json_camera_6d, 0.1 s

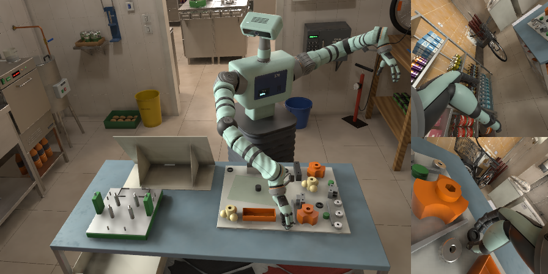R 308 328 1288, 9 84 53, 20 50 -84, 31, tips 13 17 105, 20 62 106, 5 61 105. L 867 -287 1597, 8 85 52, -37 -46 81, 81, tips 13 10 103, 18 -89 104, 3 -89 105. Base. Camera 1003, -9 -85 -53
{"right": {"position": [0.308, 0.328, 1.288], "rotation": [0.975, -0.184, 0.127, 0.204, 0.504, -0.839], "gripper": 0.031, "thumb": [0.013, 0.017, 0.105], "index": [0.020, 0.062, 0.106], "middle": [0.005, 0.061, 0.105]}, "left": {"position": [0.867, -0.287, 1.597], "rotation": [-0.926, 0.261, -0.274, -0.369, -0.462, 0.807], "gripper": 0.081, "thumb": [0.013, 0.010, 0.103], "index": [0.018, -0.089, 0.104], "middle": [0.003, -0.089, 0.105]}, "base": [0.000, 0.000, 0.000]}

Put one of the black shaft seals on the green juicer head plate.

{"right": {"position": [0.308, 0.326, 1.288], "rotation": [0.975, -0.184, 0.127, 0.205, 0.507, -0.837], "gripper": 0.022, "thumb": [0.013, 0.021, 0.105], "index": [0.020, 0.056, 0.106], "middle": [0.005, 0.056, 0.105]}, "left": {"position": [0.867, -0.287, 1.597], "rotation": [-0.925, 0.262, -0.273, -0.369, -0.462, 0.806], "gripper": 0.081, "thumb": [0.013, 0.010, 0.103], "index": [0.018, -0.089, 0.104], "middle": [0.003, -0.089, 0.105]}, "base": [0.000, 0.000, 0.000]}
